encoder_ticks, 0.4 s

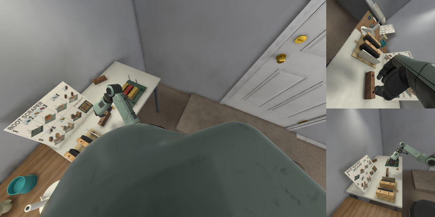R joints 1 18 97 42 -98 -91, 608 127 157, 32 8 -94, -11 99 5, 21, tips 19 36 149, 27 76 150, 5 76 150, -16 76 145. Torso joints 724. Base. Camera 83 -35 890, 39 -26 -89, -55 -83 0
2064,2249,3149,2529,932,1010,21,19,36,149,27,76,150,5,76,150,-16,76,145,724,0,0,2048

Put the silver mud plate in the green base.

1951,2276,3070,2546,887,942,20,20,36,149,27,76,150,5,76,150,-16,76,145,724,0,0,2048
